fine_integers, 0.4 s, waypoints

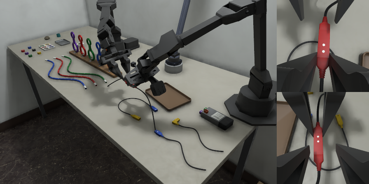R 376 46 128, 4 65 -76, 100 -2 3, 32. L 371 96 100, -1 -59 -81, -100 2 0, 13. Camera 845 691 547, -54 -65 -54, -74 67 -6
37617,4626,12778,-18312,-18200,-7058,3164,37093,9640,9970,18418,-18695,5994,1313

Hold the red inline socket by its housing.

37056,5060,10119,-18506,-18076,-7019,3164,37096,9629,9989,18418,-18695,5994,880
